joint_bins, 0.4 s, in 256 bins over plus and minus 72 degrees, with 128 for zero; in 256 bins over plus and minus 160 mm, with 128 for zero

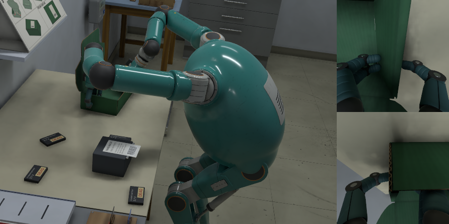R joints 121 66 -87 140 58 -83 12, 468 -112 26, 52 4 -85, -7 100 0, 5, tips 0 -12 128, 12 10 129, -12 9 129. L joints 123 62 -84 104 -81 80 160, 516 111 29, 0 -5 -100, -1 100 -5, 38, tips 0 24 129, 12 -31 130, -12 -31 132. Torso joints 292. Base. Camera -104 1819 972, 15 -87 -46, -97 -23 11

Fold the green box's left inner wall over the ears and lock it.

128 128 128 128 128 128 128 0 128 128 128 128 128 128 128 128 128 129 126 127 128 127 129 130 76 128 128 128 128 128 128 128 128 128 128 128 128 128
